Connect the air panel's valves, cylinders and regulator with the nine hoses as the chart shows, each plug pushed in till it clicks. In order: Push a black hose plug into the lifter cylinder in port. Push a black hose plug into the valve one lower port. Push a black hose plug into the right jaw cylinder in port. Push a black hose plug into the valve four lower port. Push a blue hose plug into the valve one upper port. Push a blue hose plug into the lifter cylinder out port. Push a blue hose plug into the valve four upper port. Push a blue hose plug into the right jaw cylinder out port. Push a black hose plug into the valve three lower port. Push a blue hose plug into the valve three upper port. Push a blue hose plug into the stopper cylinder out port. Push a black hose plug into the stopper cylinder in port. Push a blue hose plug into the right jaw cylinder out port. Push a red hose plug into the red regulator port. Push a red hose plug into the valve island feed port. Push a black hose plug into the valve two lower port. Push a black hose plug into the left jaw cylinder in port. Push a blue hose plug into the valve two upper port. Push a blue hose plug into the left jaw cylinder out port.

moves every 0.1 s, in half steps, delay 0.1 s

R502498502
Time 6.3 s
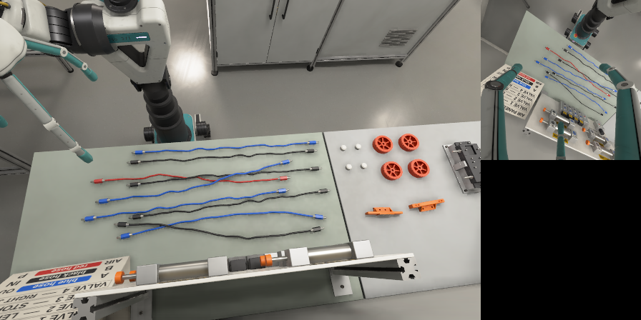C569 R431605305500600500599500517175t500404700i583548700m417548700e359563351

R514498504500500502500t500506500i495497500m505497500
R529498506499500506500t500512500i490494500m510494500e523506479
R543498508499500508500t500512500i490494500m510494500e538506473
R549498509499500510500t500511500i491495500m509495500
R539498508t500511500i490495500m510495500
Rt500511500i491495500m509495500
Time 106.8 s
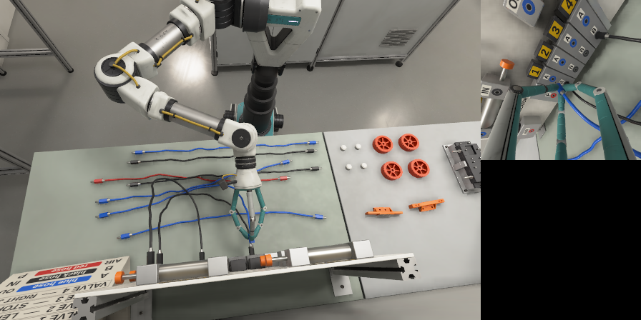C569 R525698266512547413494588547008t500489697i508506698m492506698e434644359

Rt500524490i448478465m550477467
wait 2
R502498500
R503498496
R505496493498502500500
R505496491
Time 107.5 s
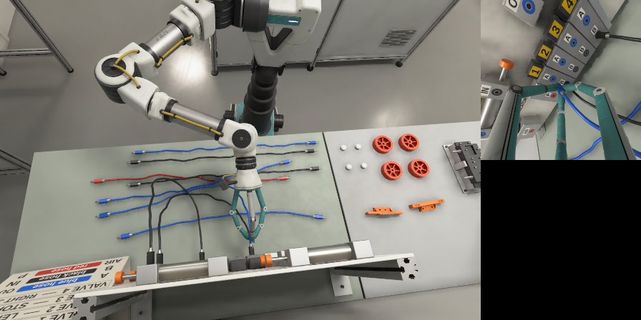C569 R525698265512547412494588546008t500488696i508506698m492506698e434644358

R506496489
R506496487t500523491
R504498486
R504498486
R504498486
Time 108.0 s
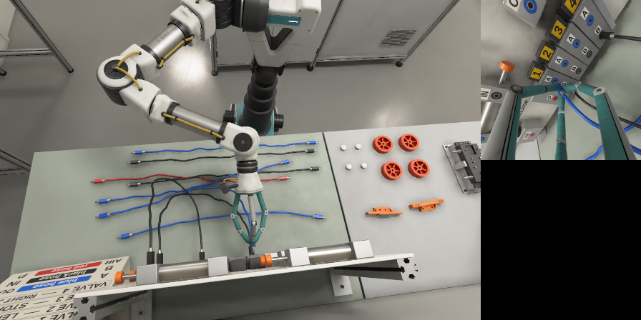C569 R526698262511546412494589546008t500488697i508506698m492506698e436644357

R504496486
R504496486
R504496486
R504496486i449479466e505496497
R504496484e507494495
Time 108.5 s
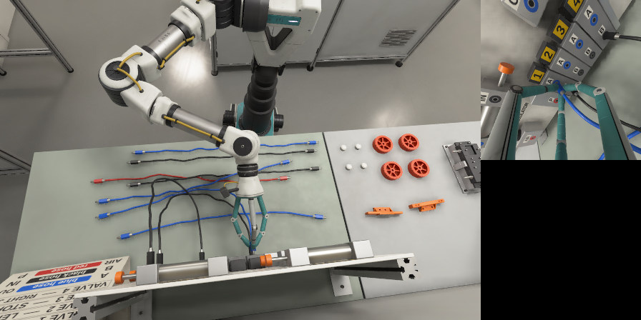C569 R526698260511547412494589546008t500489696i508506698m492506698e437644357

R505494481t500522492m549478468
R505494481
R505494481
R504494476
R504494474
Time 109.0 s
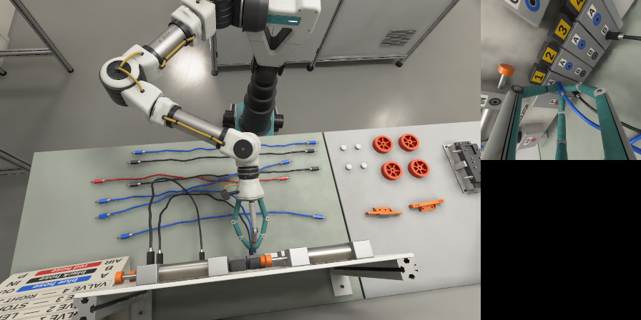C569 R526697258511547412494588547009t500490696i507508698m492508698e438644356

R504494474t500529485i457471471m544472471
hold
hold
hold
R503498490
R502500498
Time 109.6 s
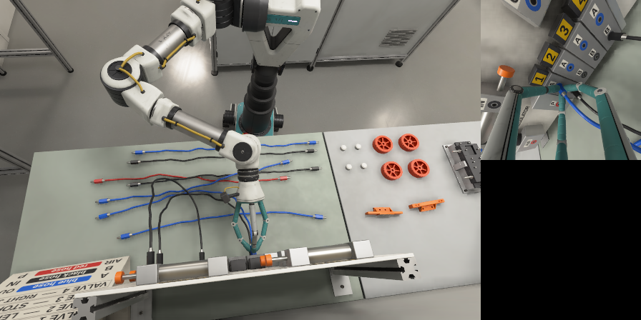C569 R526697257511547413494588547008t500492694i508508698m492508698e439644355

R501500504
R501500508
R503498509
Ri456474472m544474472
hold
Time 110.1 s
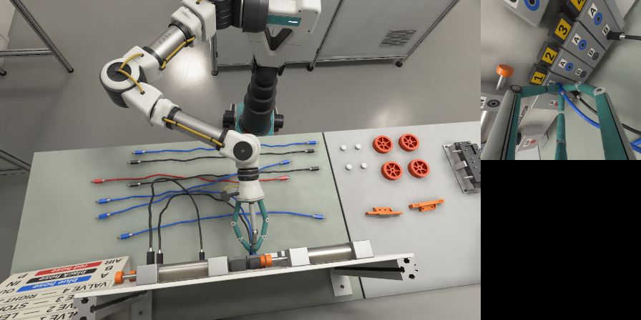C569 R526698257511546412494589546008t500490695i508506698m492506698e438644356

hold
Rt500516494i476486489m524487489
Rt500499500i500500501m501500500
Ri501500500m499500500
R501498504t500499500i501501500m499501500
Rt500499500i500501499m499501500
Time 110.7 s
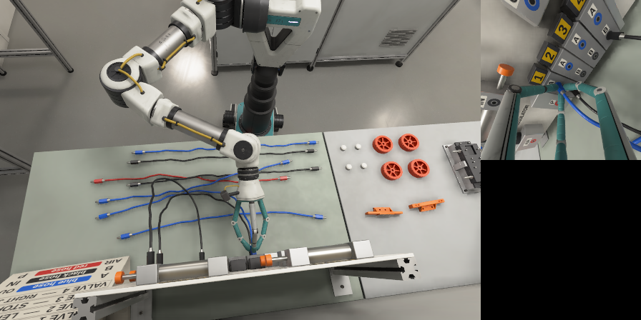C569 R526698258511546412494589546014t500487696i511507699m489507699e438644356

Rt500498499i501501499m498501499
Rt500491502i508505500m492504500
Rt500490503m492504501
Rt500493503i506503501m494503501
Rt500498502i503501501m497501501
R500494514t500500501
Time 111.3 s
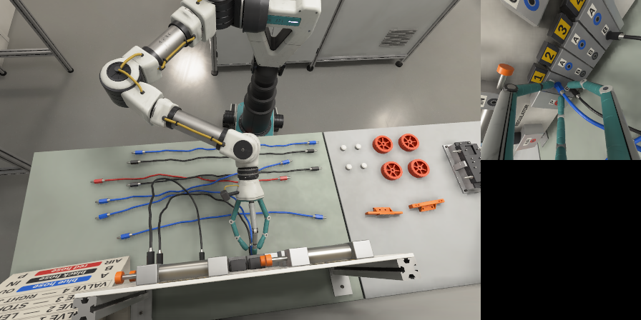C569 R526698258511546412494589546033t500477699i519512699m481511699e438644356

R499488534t500500501i501500500
R493470560500502500500e473482520
R485444585e463468531
R468426594504508499500e456454540
R443422595512518500500
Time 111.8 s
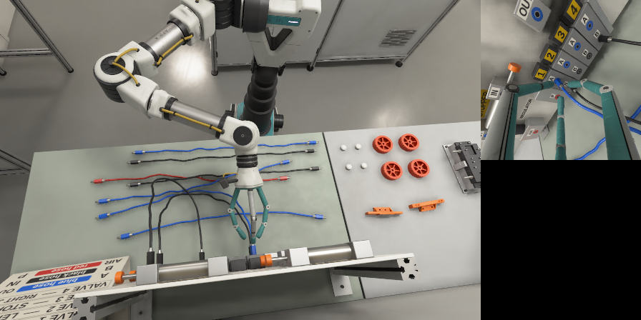C569 R524691269510546412495589546034t500477700i520512699m480511700e433640360

R418428587520528499500
R401438578524534500500
R390444573529538498500e456460552
R385450568529542498500e458464550
R381452563529542496500
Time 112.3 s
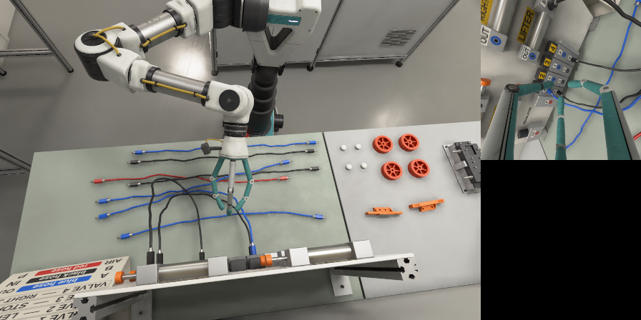C569 R503680285493559420508581559034t500477700i520512699m480511700e424631370

R380454561529544496500
R376456556529544494500
R375458552529544492500e461482559
R372464546528544490500e458490563
R371468539528544490500e461492561
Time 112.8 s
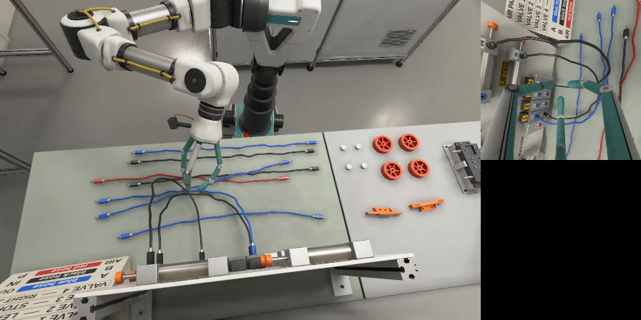C569 R477673297475574438530567568034t500477700i520512699m480511700e416627381

R368476531526544488500
R366486520524544487500
R365500508522544485500
R363518494520544485500
R366532478521544483500
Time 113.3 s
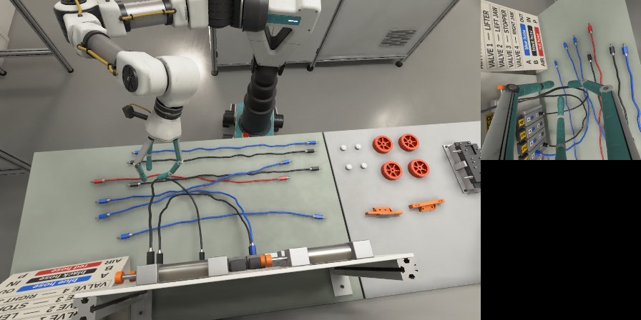C569 R449672302467586460556551565034t500477700i520512699m480511700e410629390

R374546465519544483500
R381558454517542480500
R391568443515542478500
R398574438514542476500e518518462
R404580435514542476500
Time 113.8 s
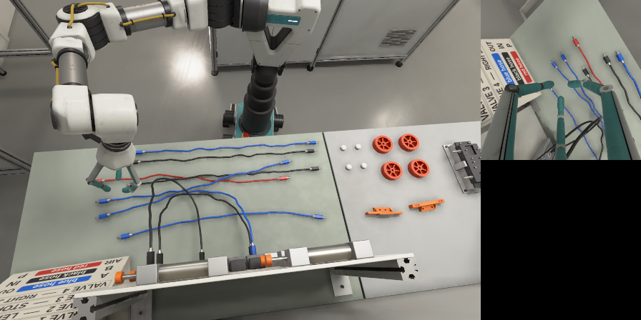C569 R425685294473594482580533550034t500477700i520512699m480511700e410633388

R413588434511540477500
R420600442511536479500
R436600454508526485500
R459586474503516490500
R481560489
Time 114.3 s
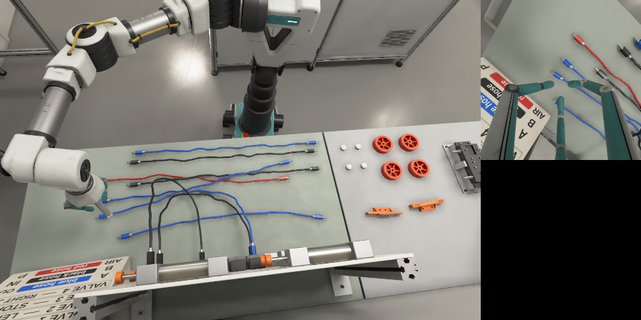C569 R411704284484599495593517532034t500477700i520512699m480511700e416639377

R494532499
hold
hold
hold
hold
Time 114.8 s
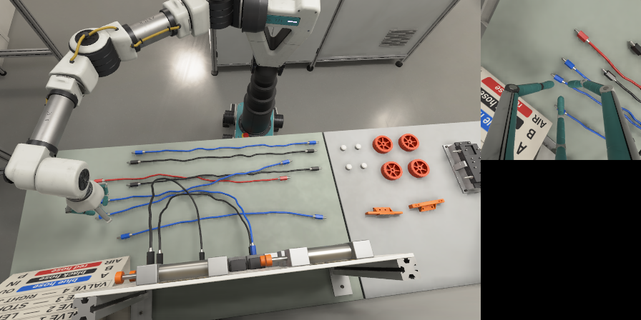C569 R410709283484599494593517531034t500477700i520512699m480511700e416641377

R500510502500500502500t500503500i498498500m503499500
R496526499500502502500t500504499i495497499m506497499
R494544499t500517494i479488492m521488492
R492554499t500501500i499499500m501499500
R494554501t500510498i489493496m511493496
R498546502t500493503i509505504m490506504
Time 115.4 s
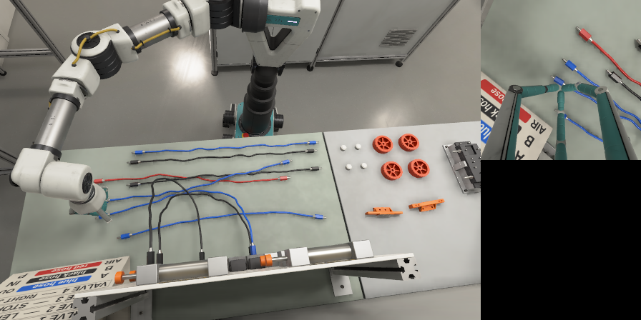C569 R408716283483598495594518530012t500486697i510506697m491505697e417644377

R502534502i507504503
R504524503
R504516503i503502501
R502512502
R497510504
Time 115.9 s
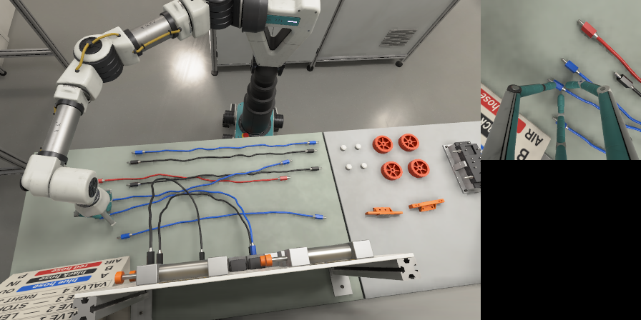C569 R408722282483598494594518530025t500481699i516509700m484509699e417646377

R495512503t500500501
R491510503
R492510501
R492510501499502504500
R493512503499502508500t500496502
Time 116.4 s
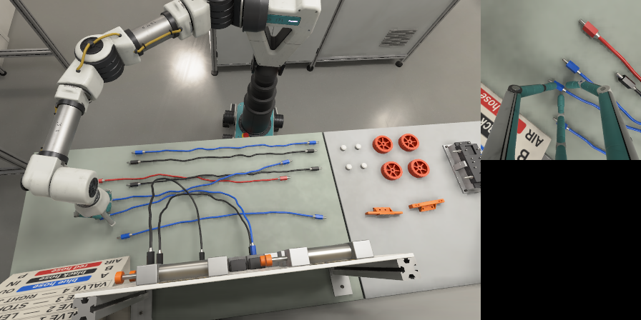C569 R407722282483598494593518531023t500484699i516509700m484509699e417646376

R495514503498500514500
R497514504495500518500t500494502
Rt500493503
R499512504t500495502
hold
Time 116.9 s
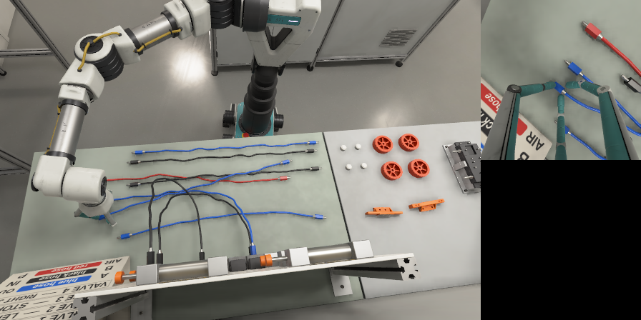C569 R406723282474596491592528529026t500480700i516509700m484509699e416646378

Rt500498501
Rt500499501
hold
R499508504499500506500t500501500i495498500m504497500
R499510504495500518500t500501499
R501514504492500527500t500501499i495497500m504497500
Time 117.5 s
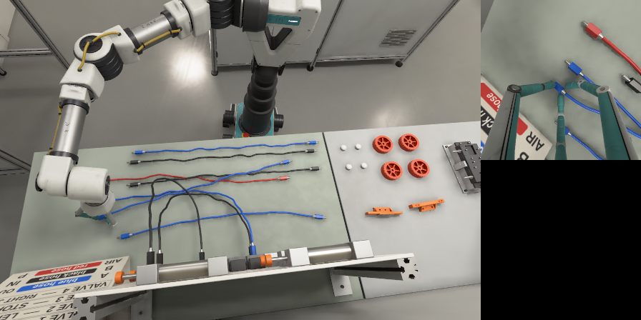C569 R406723282470595490590531529020t500480699i513508700m487507699e416646378

R501514504491500533500i496497500m504498500
R503514505489500535500t500499501i496497500m504498500
R501516504489500535500i499500500m501500500
R501518504491502533500t500508498i491497497m509497497e507500491
R501518504491502531500t500512497i489497497m510497497
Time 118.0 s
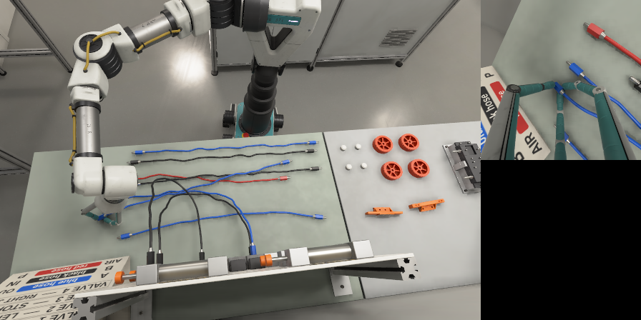C569 R406724282450585483581553526015t500480700i509503698m490503698e416646378

R501514504494502523500t500512496i489497497m511497497
Rt500512496i487497496m512497496
R497512504499500506500t500513496i486496496m514496496
Ri485495495m515495495
R497506504t500513496i483495494m516495495
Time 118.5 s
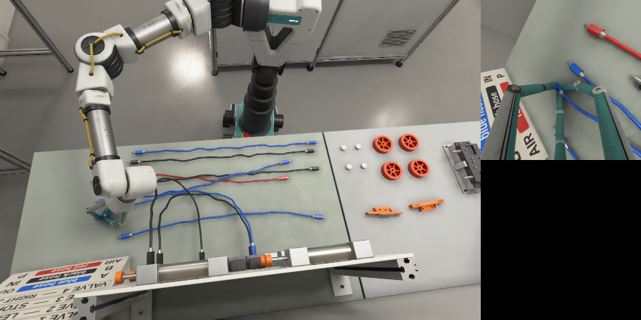C569 R406724282441578481575562524012t500482698i509502698m491502698e417645377

R497500504t500515495i482494493m518494494
R497492504t500516495i481494493m519494493
R497480504t500516494i479493492m521492492
R497464504t500517494i478491491m522491491
R502446502i476488489m524488489
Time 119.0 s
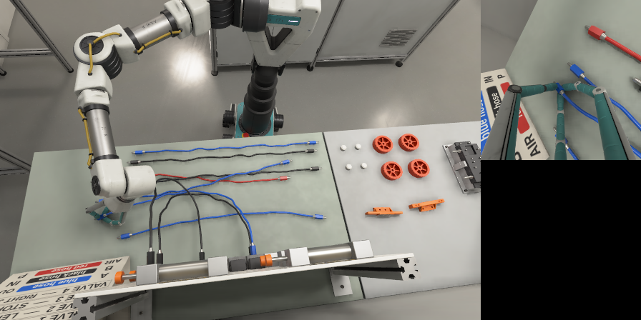C569 R405723282441579481575562524009t500487696i508505699m491505699e416645377

R504434503i474486487m526486487
R504432503t500514496i473485487m528485487
R504444503t500515495i471485485m529485486
R502462502t500516494i470485484m530485485
Rt500518494i469485484m531485485
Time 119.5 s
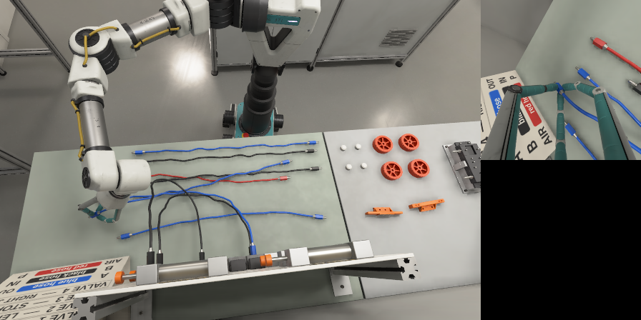C569 R405712282441579481575562524009t500487697i508504699m491504699e415641379

Rt500519493i467484483m533484483
Rt500519493i466483482m534484482
Rt500520492i465483480m535483481
Rt500521492i463482479m536482480
Rt500522492i462481478m538481479
Rt500522491i461481477m539481478
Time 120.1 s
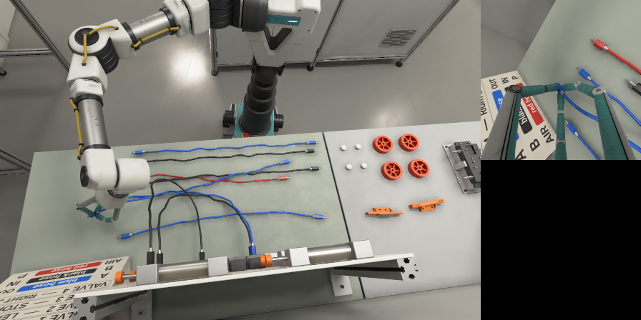C569 R405711282441579481575562524008t500488696i508505699m491505699e415641379

Rt500523491i460480476m540480477
Rt500524491i458480475m542480476
Rt500525490i457479474m543479475
Ri456478473m544478474
Rt500526489i455477471m545478472
Rt500527489i454477470m546477471
Rt500528488i452477469m547477470
Ri451476468m548476469
Rt500529487i451476467m549476468
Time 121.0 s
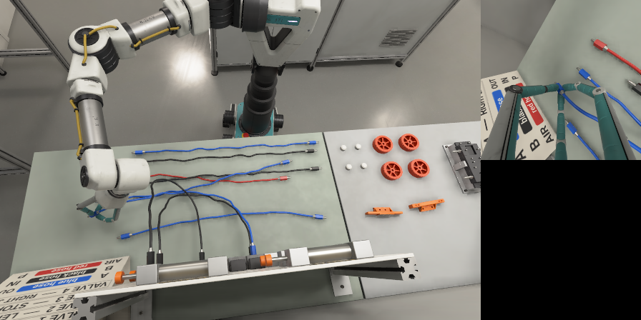C569 R405711282441579481575562524008t500489696i507505699m491505698e415641379

hold
R509490507500496500500
R519474519500490500500
R537450534500480502500t500528488i450476466m550476467
R557426551500470502500
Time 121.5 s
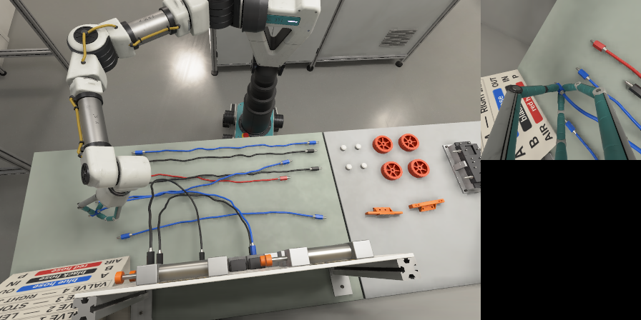C569 R407708284442579478574562527008t500489696i507505699m492506698e414640381

R571408565500462500500
R578398572500458500500e461472575
R582396575500456500500e463472575
R582396575500456500500t500527489m550477467
R584396573500456500500
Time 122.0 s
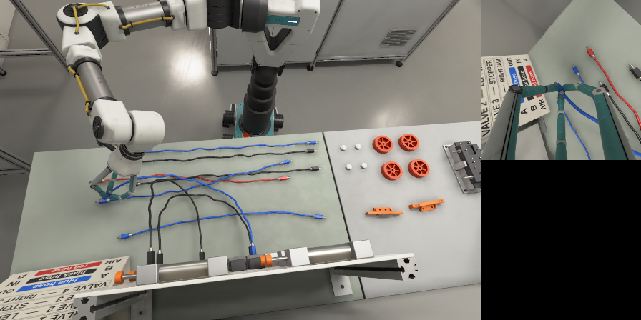C569 R422689296450578462563563546008t500489696i507505699m492506698e406634395

R584396573500456502500
R586396571500454502500
R586400571500454502500
R591404568498454502500
R600414563498454502500t500526490i449476466m551477467
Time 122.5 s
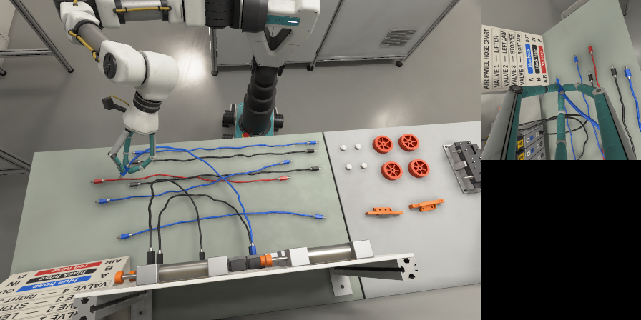C569 R440669309463577447544564563008t500489696i507505699m492506698e403631405

R612432549493454503500
R626454525489454504500e507478493
R632478495485456506500
R630498467481458507500
R622512441477460505500
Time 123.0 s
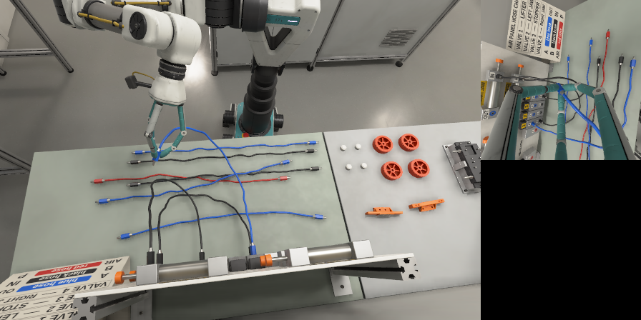C569 R462660312478572434524569568008t500489696i507506699m492506698e404628404

R611520419475462504500
R601522406471464502500t500525490i449477465m551477466
R594524399471466502500e519516452
R587526392470466500500e519520454
R582528387470468500500e519524456
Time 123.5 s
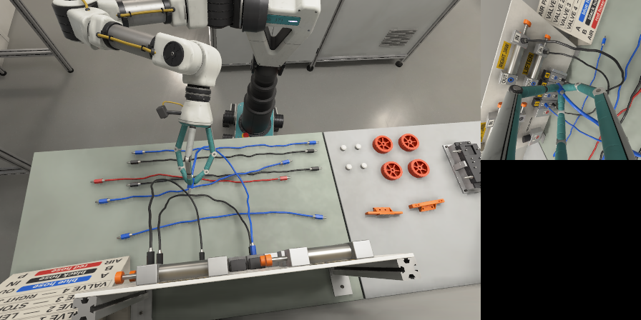C569 R486664292496557418504582557008t500489696i507506699m492506698e410628390

R576532384472470500500
R566536380478474501500t500524491
R553536387482480501500
R534530406
R518522434e519516470
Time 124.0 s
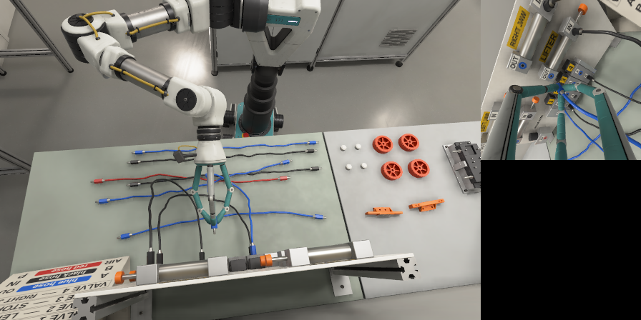C569 R500670268510545411495589545008t500489696i507505699m492506698e416633378

R507512465e508506487
hold
Rt500523491i448478464m552477465
hold
hold
